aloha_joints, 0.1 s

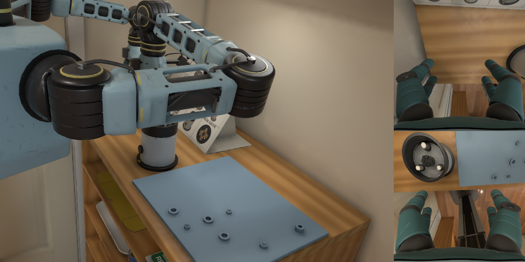R joints 92 32 -77 116 -82 102 15, 373 -63 226, -1 1 -100, -34 -94 0, 112, tips 18 -65 131, 19 64 131, -19 64 132, -19 -65 132. L joints 105 34 -112 68 -73 82 -77, 584 234 160, 0 0 -100, -31 -95 1, 91, tips 18 53 131, 19 -54 131, -19 -53 131, -19 53 131. Torso joints 756. Base. Camera -208 -672 577, 71 55 -44, 65 -75 10
[1.829, 0.585, -1.959, 1.183, -1.274, 1.431, -1.349, 0.81, 0.018, 0.053, 0.131, 0.019, -0.054, 0.131, -0.019, -0.053, 0.131, -0.019, 0.053, 0.131, 1.614, 0.560, -1.344, 2.026, -1.423, 1.772, 0.258, 1.00, 0.018, -0.065, 0.131, 0.019, 0.064, 0.131, -0.019, 0.064, 0.132, -0.019, -0.065, 0.132, 0.756, 0.000, 0.000, 0.000]

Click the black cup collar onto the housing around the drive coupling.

done
